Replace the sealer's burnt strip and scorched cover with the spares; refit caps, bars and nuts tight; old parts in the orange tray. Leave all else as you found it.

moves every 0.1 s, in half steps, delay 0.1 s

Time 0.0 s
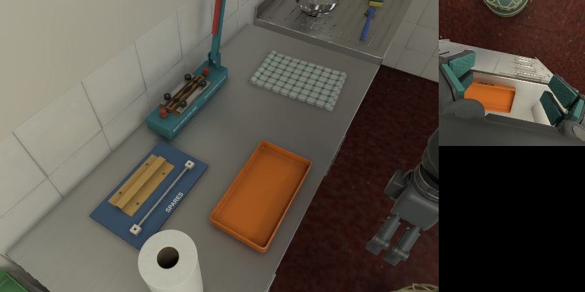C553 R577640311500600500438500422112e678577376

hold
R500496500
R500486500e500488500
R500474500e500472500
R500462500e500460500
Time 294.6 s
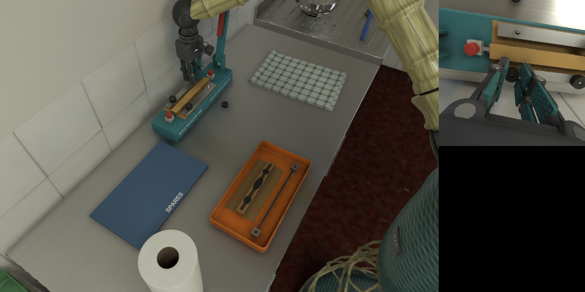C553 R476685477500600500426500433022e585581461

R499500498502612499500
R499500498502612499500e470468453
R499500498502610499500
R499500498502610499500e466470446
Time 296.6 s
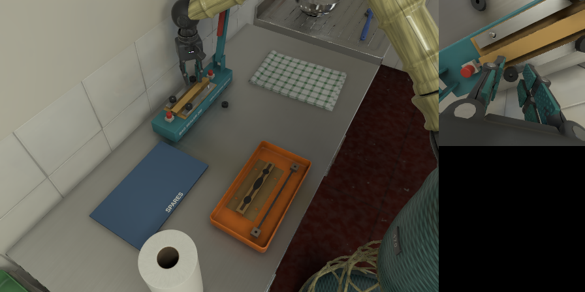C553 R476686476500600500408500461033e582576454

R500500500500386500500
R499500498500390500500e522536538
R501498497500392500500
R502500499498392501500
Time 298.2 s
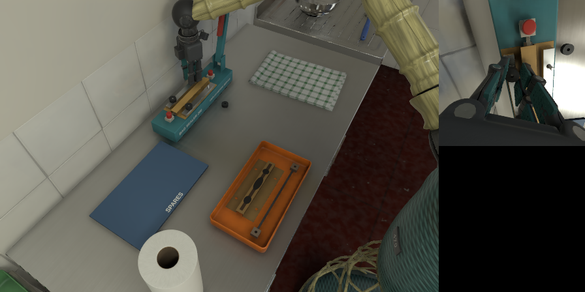C553 R476686477500600500543500410021e591593471

R501498497502610499500e485468474
R501498497502608499500
R501498497502608499500e482466469
R501498497502612499500
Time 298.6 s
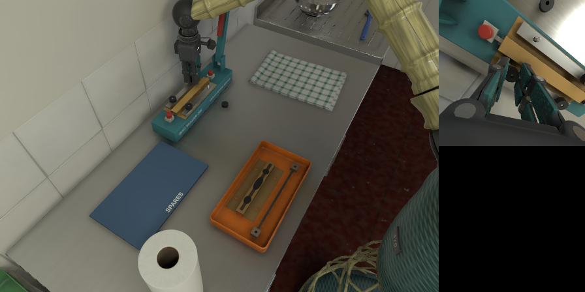C553 R476686477500600499464499407021e588586465

R501498497502614499500e477462460
R499498498502614499500
R499498498501614497500e471464454
R498498497501614497500
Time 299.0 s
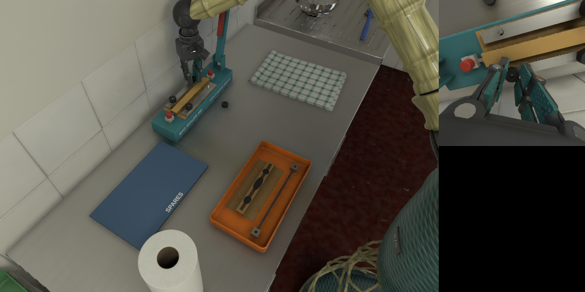C553 R476686477499600499406499465021e584578457

R501498497503618498500e466466446
R500498496503620498500
R501498497501618497500
R498498497501618497500e458474436
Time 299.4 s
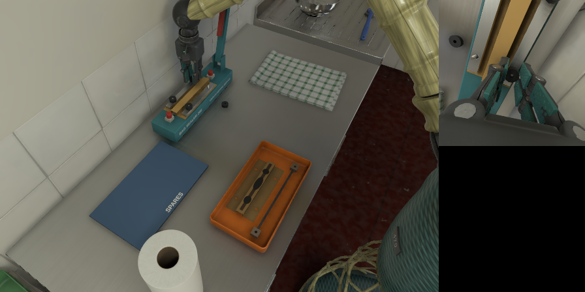C553 R476686477499600500414500551021e577571446

R498498497502612499500
R498498497502570499500
hold
hold
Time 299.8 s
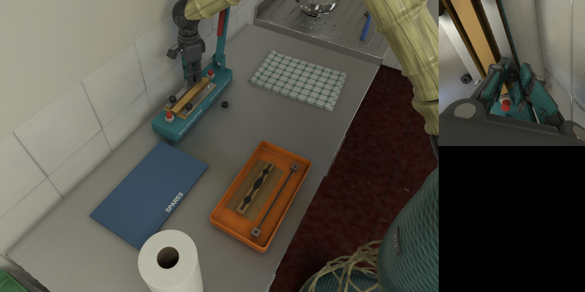C553 R476686477500600500462500593021e570566434

hold
R499498498500450500512e521510532
R499500498500400500500
R502500499498380501500e541526566
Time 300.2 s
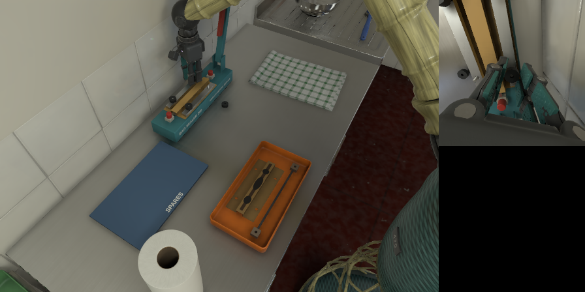C553 R476686476500600500441500581032e571567436

R502500499497380499500
R500498500500382500500e536534562
R499498498500380500500
R502500499498382501500
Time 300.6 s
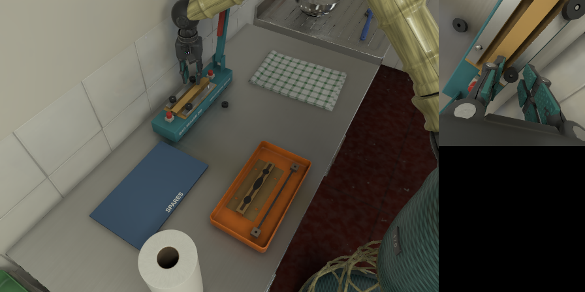C553 R476686476500600501400500492033e581575452

R500500500497386499500e529538550
R500500500499386498500
R500500500500386500500e523538540
R501500497498390501500
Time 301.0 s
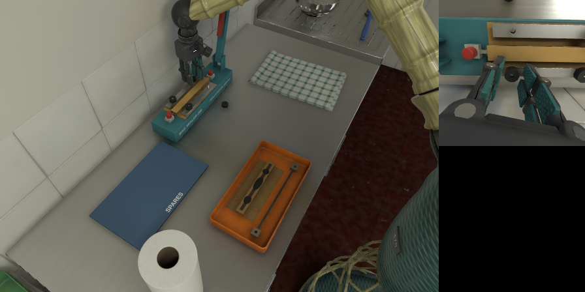C553 R476686477501600500433501426033e585581460

R501500497498392501500e520536535
R499498498498392501500
R501500497500392500500e513534527
R501500497500392500500
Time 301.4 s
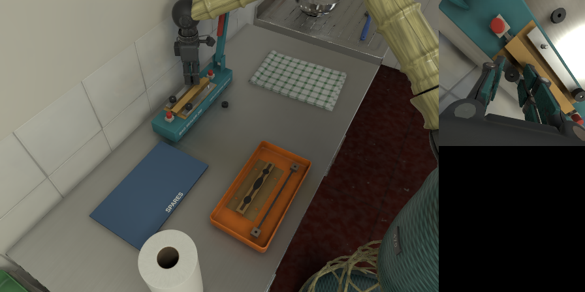C553 R476686477500600500519500402033e590590469

R499498498500392500500
R500498500500392500500e510530522
R501500497498392501500
R502500499497406499481
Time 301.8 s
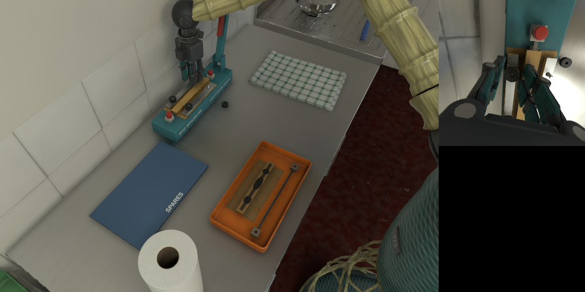C553 R476686477500600500584500446033e592596473

R499500498500482500500e500508504
R499498498502564499500
R499498498502602499500
R499498498501608502500e492472482
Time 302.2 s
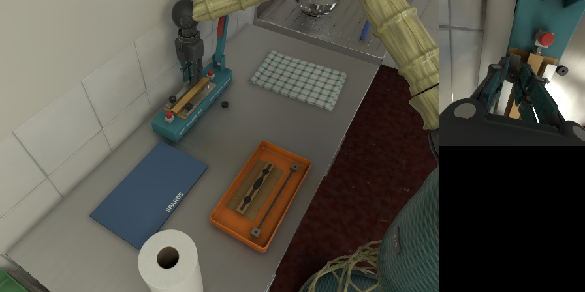C553 R476686477501600500576500435021e591596473

R501498497501610502500
R501498497502610499504e489470477
R499498498502608499500
R499498498502608499500
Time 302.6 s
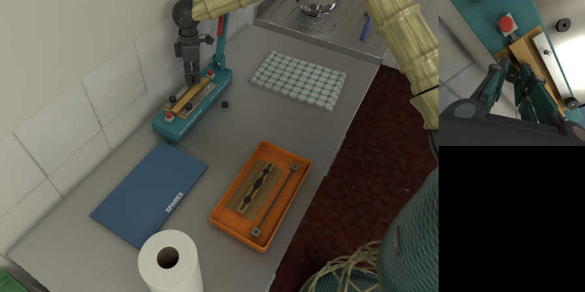C553 R476686477500600500503500400021e590590469

R499498498502608499500e482466469
R499498498502612499500
R499498498502612499500e478462462
R499498498502614499500
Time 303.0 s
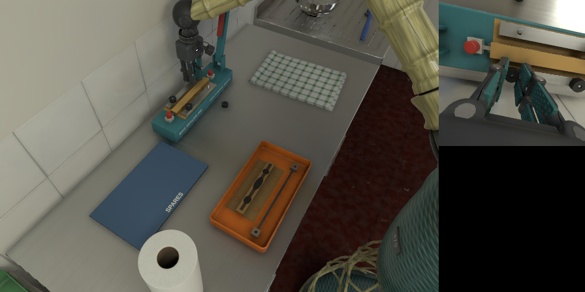C553 R476686477500600499422499438021e585581460

R499498498502614499500e474464455
R499498498502616499500
R499498498501618497500e467466447
R499498498501620497500
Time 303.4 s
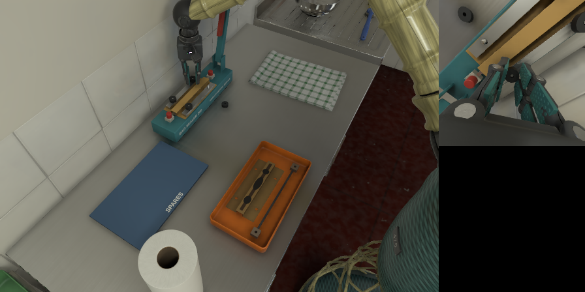C553 R476686477499600499402499520021e579573450

R499498498502618496500e462470439
R499498498502618496500
R499498498502612499500e462476439
R499498498502570499500
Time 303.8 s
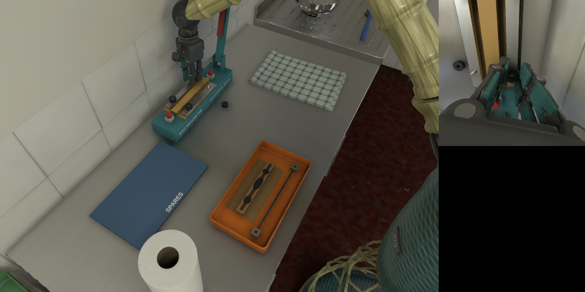C553 R476686477500600500444500583021e573569440

R499498498502524499500
hold
hold
R501498497500450500512
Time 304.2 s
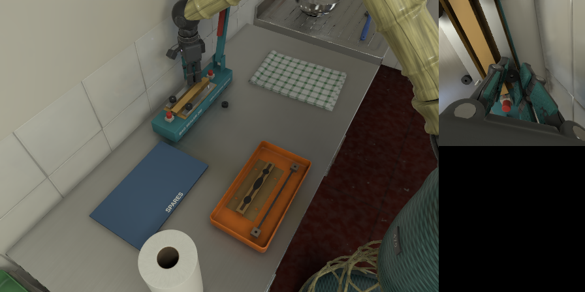C553 R476686477500600500462500593021e570567435

R501498497500400500500e537518555
R501498497498378501500
R500500500498378501500e539530563
R500500500500378500500
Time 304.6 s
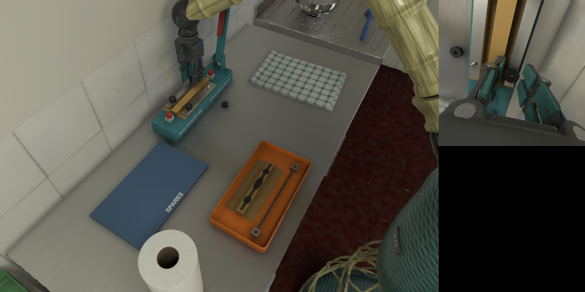C553 R476686476500600500407500536033e577572447

R499498498500382500500e535536556
R501498497498384501500
R501500502498388501500
R500500500500386500500e523538544
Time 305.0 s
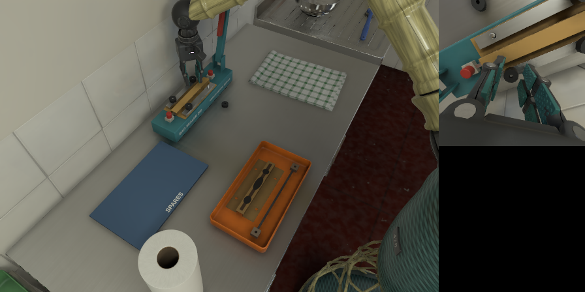C553 R476686476500600500408500461033e583577456

R501500497500386500500
R501500497498388501500
R502500499497390499500e516536532
R500498500500392500500
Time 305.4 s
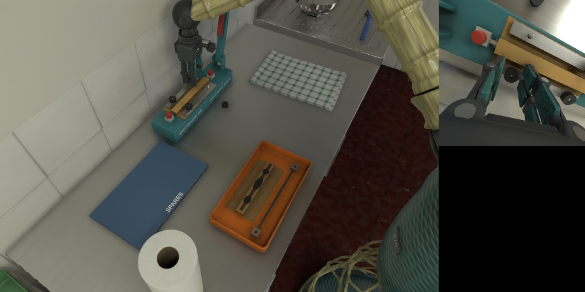C553 R476686476500600500468500405033e587585464

R499500498500392500500e513534527
R501500497500392500500
R499498498498392501500e511532523
R501498497500390500500
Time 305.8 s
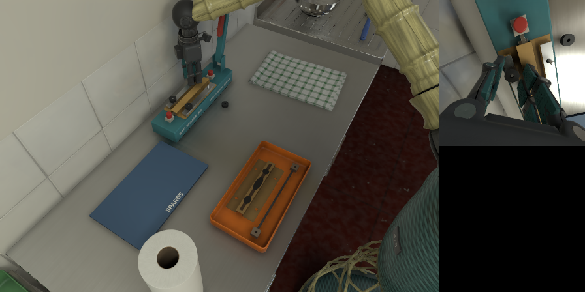C553 R476686476500600500556500417033e591594471

R502500499500392500500e508530518
R501500497500406500481
R499500498500482500500
R499498498500564500500e495486491
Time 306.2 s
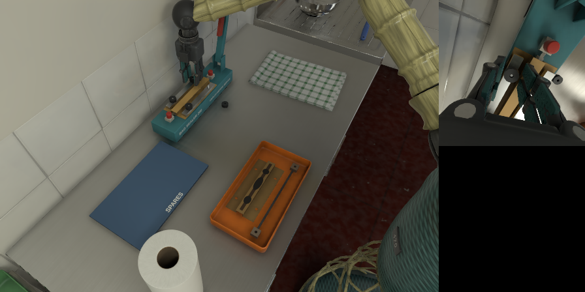C553 R476686477500600500593500462025e592598474

R501496497500602500500
R501496497500610500500e493474483
R501496497502610499500
R499496498502608499500
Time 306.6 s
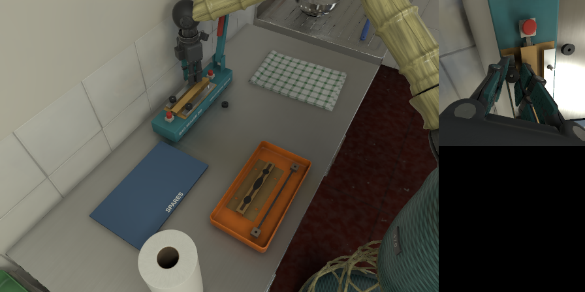C553 R476686477500600500543500410022e591594471

R499496498502608499500e485468474
R499496498502608499500
R499496498502610499500e483466471
R499496498502610499500
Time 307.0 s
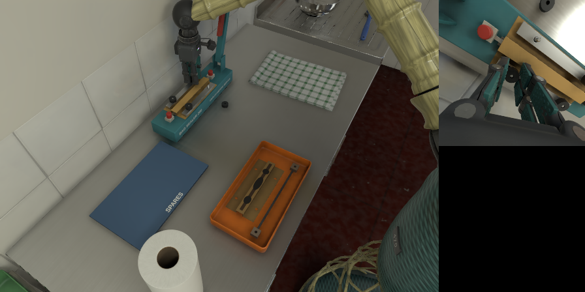C553 R476686477500600499454499411022e587585465

R499496498502612499500e478464462
R499496498502614499500
R499496498502614499500e474464455
R499496498501616497500
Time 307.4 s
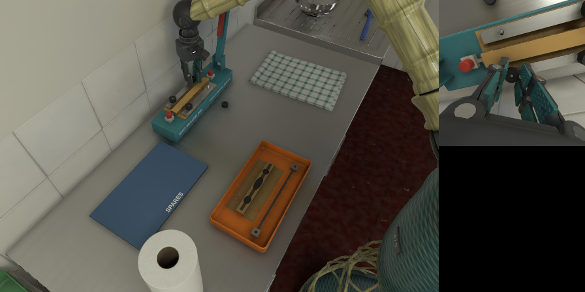C553 R476686477499600499406499466022e584579459

R499496498501618497500e467464447
R499498498502620496500
R499498498502618496500e460470440
R499498498502620499500
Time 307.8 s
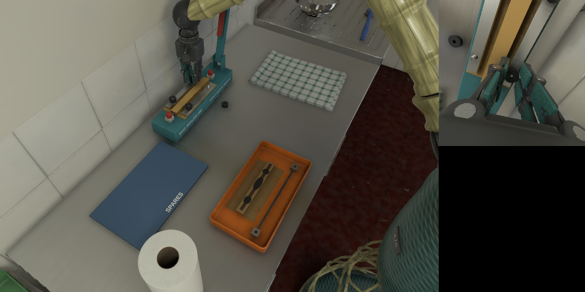C553 R476687477500600500420500560022e576570444

R501496497502612499500e464476442
R501496497502568499500
R501496497502524499500
hold
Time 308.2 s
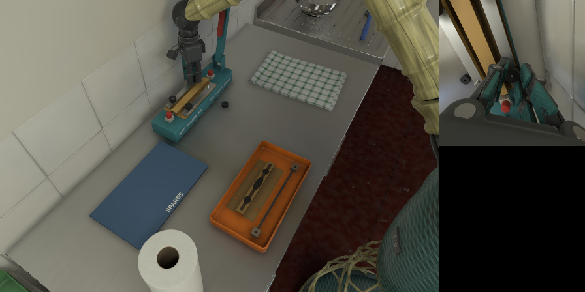C553 R476687477500600500462500593022e571567437

hold
R501496497500450500511
R499496498500402500500
R500498500500384500500e537526559
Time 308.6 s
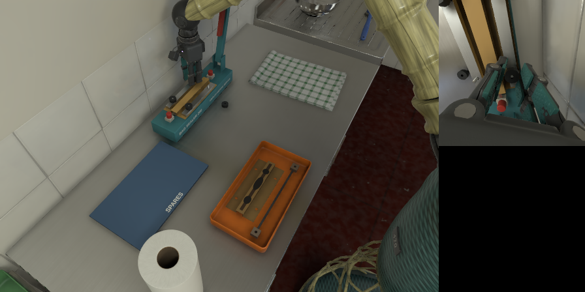C553 R476686476500600500441500581033e572568439

R500502500500384500500
R500502500500384500500e536534558
R502498499500384500500
R502498499499382498500e530538552
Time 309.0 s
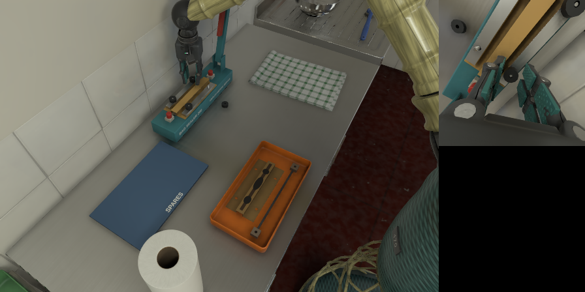C553 R476686477500600500400500507033e579574451

R499500498497384499500
R500502500498386501500
R502500499498390501500e523536540
R501498497500390500500
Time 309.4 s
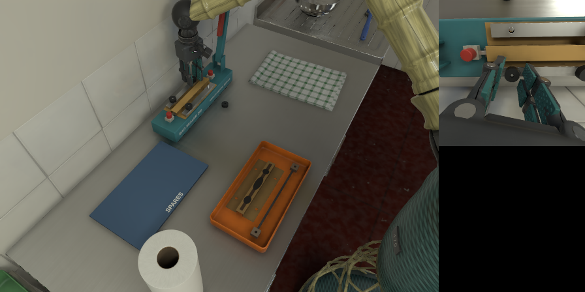C553 R476686477500600500430500428033e585581461

R501500497500390500500e516536532
R499500498500390500500
R500500500498390501500e514536529
R502498499497390499500
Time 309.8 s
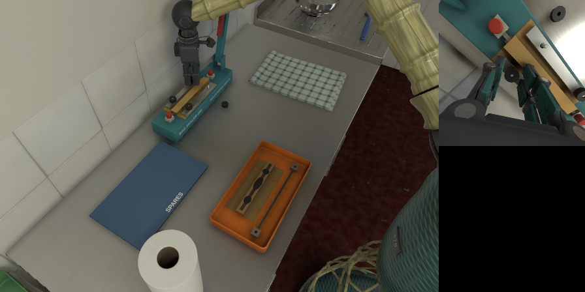C553 R476686477500600500506500400033e589589468

R501498497500394500500e510532522
R500500496500394500500
R499500498500394500500
R500498500498394501500e508526518
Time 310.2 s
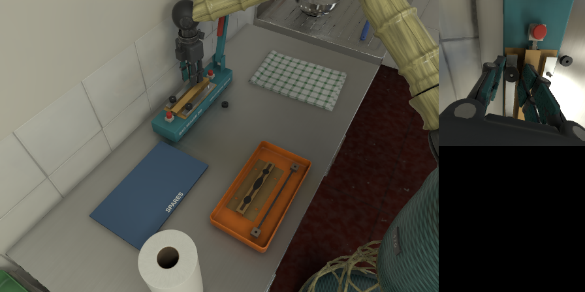C553 R476686477500600500576500435033e591596472

R502498499498396501500
R502500499500416500482e507520512
R499500498500490500500
R499500498500564500500e496488493
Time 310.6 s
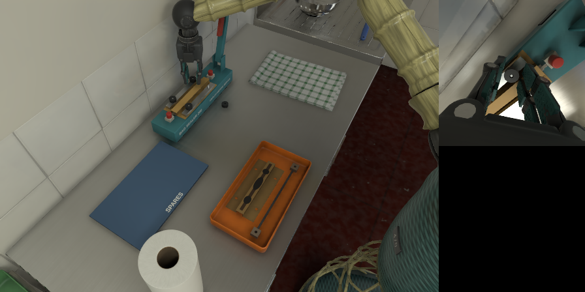C553 R476687477500600500599500488022e593600475

R501496497502600499500
R499496498502608499500e490474483
R499496498502608499500
R499496498502608499500e493472481
